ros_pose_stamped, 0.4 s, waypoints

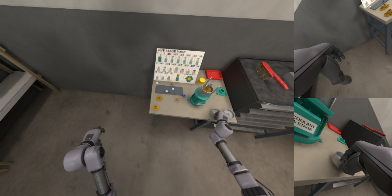R 408 -607 793, 24 -24 -94, 66 -67 34, 0, tips 15 41 123, 21 55 125, 5 54 125, -12 42 56, -28 39 51. L 346 262 915, -1 6 -100, -100 2 1, 59, tips 15 -10 125, 24 -84 126, 5 -84 125, -14 -85 122, -36 -84 109. Base. Camera 225 -9 1574, 48 -7 -87, -14 -99 0
right_pose: {position: {x: 0.4076, y: -0.6068, z: 0.7929}, orientation: {x: 0.911, y: 0.376, z: 0.065, w: 0.158}}
right_gripper: {position: 0.0000}
right_thumb: {thumb_x: 0.0150, thumb_y: 0.0410, thumb_z: 0.1233}
right_index: {index_x: 0.0211, index_y: 0.0547, index_z: 0.1252}
right_middle: {middle_x: 0.0050, middle_y: 0.0539, middle_z: 0.1252}
right_ring: {ring_x: -0.0117, ring_y: 0.0417, ring_z: 0.0563}
right_little: {little_x: -0.0276, little_y: 0.0395, little_z: 0.0509}
left_pose: {position: {x: 0.3460, y: 0.2625, z: 0.9147}, orientation: {x: -0.700, y: 0.714, z: 0.025, w: 0.015}}
left_gripper: {position: 0.0595}
left_thumb: {thumb_x: 0.0152, thumb_y: -0.0097, thumb_z: 0.1247}
left_index: {index_x: 0.0239, index_y: -0.0842, index_z: 0.1258}
left_middle: {middle_x: 0.0050, middle_y: -0.0841, middle_z: 0.1251}
left_ring: {ring_x: -0.0142, ring_y: -0.0849, ring_z: 0.1216}
left_little: {little_x: -0.0359, little_y: -0.0843, little_z: 0.1094}
base: {forward: 0.0000, left: 0.0000, turn_left: 0.000}

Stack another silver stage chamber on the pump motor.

right_pose: {position: {x: 0.4293, y: -0.6107, z: 0.8485}, orientation: {x: 0.909, y: 0.380, z: 0.066, w: 0.158}}
right_thumb: {thumb_x: 0.0206, thumb_y: 0.0757, thumb_z: 0.1037}
right_index: {index_x: 0.0191, index_y: 0.0333, index_z: 0.1148}
right_middle: {middle_x: 0.0050, middle_y: 0.0349, middle_z: 0.1132}
right_ring: {ring_x: -0.0116, ring_y: 0.0424, ring_z: 0.0559}
right_little: {little_x: -0.0273, little_y: 0.0393, little_z: 0.0511}
left_pose: {position: {x: 0.3462, y: 0.2620, z: 0.9146}, orientation: {x: -0.700, y: 0.714, z: 0.025, w: 0.015}}
left_gripper: {position: 0.0598}
left_thumb: {thumb_x: 0.0153, thumb_y: -0.0094, thumb_z: 0.1247}
left_index: {index_x: 0.0236, index_y: -0.0844, index_z: 0.1258}
left_middle: {middle_x: 0.0050, middle_y: -0.0842, middle_z: 0.1251}
left_ring: {ring_x: -0.0144, ring_y: -0.0846, ring_z: 0.1216}
left_little: {little_x: -0.0355, little_y: -0.0844, little_z: 0.1094}
